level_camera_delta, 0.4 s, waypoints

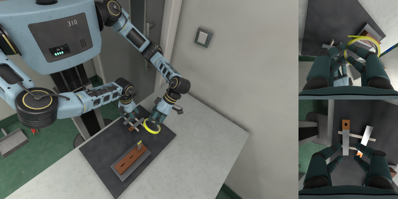R -72 654 456, 5 100 3, 85 -3 -52, 30, tips 19 -23 131, 19 23 131, -19 23 131, -19 -23 131. L 57 591 388, -43 87 -24, -13 -32 -94, 0, tips 18 6 130, 19 -10 130, -19 -12 131, -19 5 130. Base. Camera 730, 5 75 66, 100 -6 0

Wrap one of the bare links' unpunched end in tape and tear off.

R493503501497504506501t500500500i500500500m500500500r500499500 L500500500500500500499t502481489i499532478m499533480r499472481
